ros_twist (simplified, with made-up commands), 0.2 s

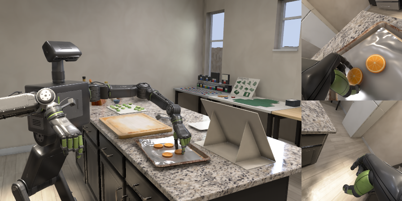R 428 -284 170, 0 0 -100, 100 0 -1, 30, tips 15 15 125, 15 78 125, 7 44 74, -9 41 66, -21 39 60. L 582 300 24, 1 0 -100, -83 56 -1, 31, tips 15 -14 125, 15 -77 125, 6 -44 65, -10 -41 57, -21 -40 52. Base. Camera 1152 -896 534, -52 83 -18, 85 53 0

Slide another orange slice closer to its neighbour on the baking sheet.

right_twist: {linear: {x: 0.000, y: 0.000, z: 0.000}, angular: {x: 0.00, y: 0.00, z: 0.00}}
right_gripper: {position: 0.030}
right_thumb: {thumb_x: 0.000, thumb_y: 0.000, thumb_z: 0.000}
right_index: {index_x: 0.000, index_y: 0.000, index_z: 0.000}
right_middle: {middle_x: 0.000, middle_y: 0.000, middle_z: 0.000}
right_ring: {ring_x: 0.000, ring_y: 0.000, ring_z: 0.000}
right_little: {little_x: 0.000, little_y: 0.000, little_z: 0.000}
left_twist: {linear: {x: -0.010, y: -0.034, z: 0.002}, angular: {x: 0.00, y: 0.00, z: 0.00}}
left_gripper: {position: 0.016}
left_thumb: {thumb_x: 0.000, thumb_y: 0.000, thumb_z: 0.000}
left_index: {index_x: 0.000, index_y: 0.000, index_z: 0.000}
left_middle: {middle_x: 0.000, middle_y: -0.005, middle_z: -0.007}
left_ring: {ring_x: 0.000, ring_y: 0.000, ring_z: 0.000}
left_little: {little_x: -0.002, little_y: -0.005, little_z: -0.004}
cmd_vel: {linear: {x: 0.000, y: 0.000}, angular: {z: 0.00}}
